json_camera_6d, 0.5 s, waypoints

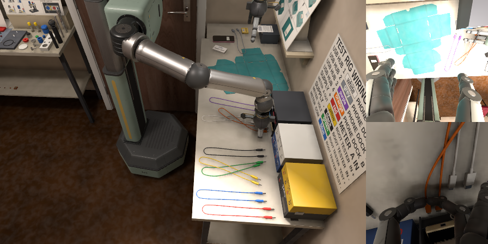R 384 46 1312, 17 54 82, 20 -84 51, 0, tips 0 -10 129, 23 103 129, 0 7 131, -23 103 129. L 340 -444 1266, 2 62 79, -20 78 -60, 126, tips 0 76 145, 23 -74 147, 0 -74 147, -23 -74 147. Base. Camera 1891, -2 -62 -79
{"right": {"position": [0.384, 0.046, 1.312], "rotation": [-0.965, -0.074, 0.251, 0.197, -0.837, 0.511], "gripper": 0.000, "thumb": [0.000, -0.010, 0.129], "index": [0.023, 0.103, 0.129], "middle": [0.000, 0.007, 0.131], "ring": [-0.023, 0.103, 0.129]}, "left": {"position": [0.340, -0.444, 1.266], "rotation": [0.980, 0.143, -0.140, -0.199, 0.775, -0.600], "gripper": 0.126, "thumb": [0.000, 0.076, 0.145], "index": [0.023, -0.074, 0.147], "middle": [0.000, -0.074, 0.147], "ring": [-0.023, -0.074, 0.147]}, "base": [0.000, 0.000, 0.000]}

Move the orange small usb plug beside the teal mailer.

{"right": {"position": [0.386, 0.046, 1.315], "rotation": [-0.965, -0.074, 0.250, 0.196, -0.838, 0.509], "gripper": 0.000, "thumb": [0.000, -0.006, 0.126], "index": [0.023, 0.093, 0.137], "middle": [0.000, -0.002, 0.126], "ring": [-0.023, 0.093, 0.137]}, "left": {"position": [0.340, -0.444, 1.266], "rotation": [0.980, 0.143, -0.141, -0.200, 0.774, -0.601], "gripper": 0.126, "thumb": [0.000, 0.076, 0.145], "index": [0.023, -0.074, 0.147], "middle": [0.000, -0.074, 0.147], "ring": [-0.023, -0.074, 0.147]}, "base": [0.000, 0.000, 0.000]}
